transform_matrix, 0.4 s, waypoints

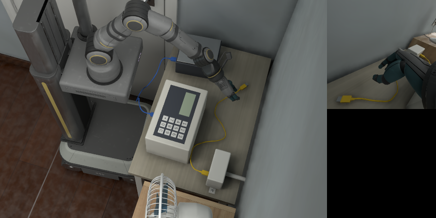R 602 -10 103, 51 24 -82, 44 -90 1, 13, tips 13 21 104, 13 57 106, 6 37 63. Base. Camera 513 -894 1742, -10 42 -90, 98 22 0
matrix: 0.740 0.435 0.513 0.602 0.365 -0.900 0.237 -0.010 0.565 0.012 -0.825 0.103; gripper: 0.013; thumb: 0.013 0.021 0.104; index: 0.013 0.057 0.106; middle: 0.006 0.037 0.063
base: 0.000 0.000 0.000

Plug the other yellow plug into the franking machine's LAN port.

matrix: 0.443 0.768 0.462 0.607 0.532 -0.640 0.555 0.077 0.722 0.000 -0.692 0.043; thumb: 0.013 0.021 0.105
